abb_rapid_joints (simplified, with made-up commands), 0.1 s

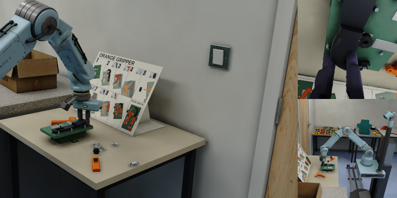R joints 0 45 20 92 -35 52 -12, 613 128 63, 3 0 -100, -47 88 -1, 17. Torso joints 540. Base. Camera -157 -942 544, 70 66 -28, 70 -71 6
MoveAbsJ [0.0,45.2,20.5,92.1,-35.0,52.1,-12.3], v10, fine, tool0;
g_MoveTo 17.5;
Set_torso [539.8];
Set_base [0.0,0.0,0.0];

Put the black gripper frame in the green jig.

g_MoveTo 27.6;
Set_base [0.0,-0.2,0.0];
